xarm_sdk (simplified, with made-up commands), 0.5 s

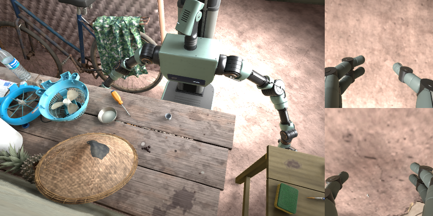R 123 -692 71, 0 -2 -100, 24 -97 2, 110, tips 0 -64 146, 12 63 147, -12 63 147. L 231 732 138, 19 22 -96, 74 -67 -1, 50, tips 0 34 146, 12 -33 146, -12 -33 147. Camera 856 131 1497, -49 -21 -85, -28 96 -7
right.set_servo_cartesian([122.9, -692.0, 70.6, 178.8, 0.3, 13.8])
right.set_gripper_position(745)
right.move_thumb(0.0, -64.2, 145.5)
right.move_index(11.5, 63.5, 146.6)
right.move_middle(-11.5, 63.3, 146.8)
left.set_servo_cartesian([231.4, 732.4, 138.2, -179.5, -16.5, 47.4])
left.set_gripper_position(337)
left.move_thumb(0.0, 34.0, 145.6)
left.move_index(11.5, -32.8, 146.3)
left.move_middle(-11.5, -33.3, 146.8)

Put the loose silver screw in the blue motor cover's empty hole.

right.set_servo_cartesian([109.3, -688.6, 67.5, 179.7, 0.5, 22.4])
right.set_gripper_position(535)
right.move_thumb(0.0, -51.6, 145.7)
right.move_index(11.5, 41.4, 143.2)
right.move_middle(-11.5, 42.6, 144.8)
left.set_servo_cartesian([231.4, 732.3, 137.9, -179.5, -16.5, 47.4])
left.move_thumb(0.0, 34.0, 145.2)
left.move_index(11.5, -33.2, 146.3)
left.move_middle(-11.5, -33.4, 146.0)
